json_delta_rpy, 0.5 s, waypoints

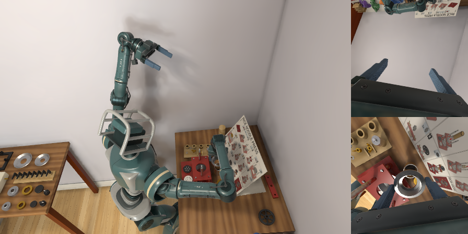R 440 -251 941, 1 -1 -100, 55 -83 1, 79. L 347 18 1596, 33 -86 -39, 91 39 -10, 110. Base. Camera -181 -744 2212, 39 55 -73, 74 -66 -10

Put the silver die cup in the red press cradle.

{"right": {"position": {"x": -76.2, "y": 55.0, "z": -9.7}, "rotation": {"roll": 0.1, "pitch": 0.1, "yaw": 14.9}, "grip": 0.63}, "left": {"position": {"x": -0.4, "y": 0.3, "z": 0.1}}, "base": {"forward": 0.1, "left": 0.2, "turn_left": 0.0}}
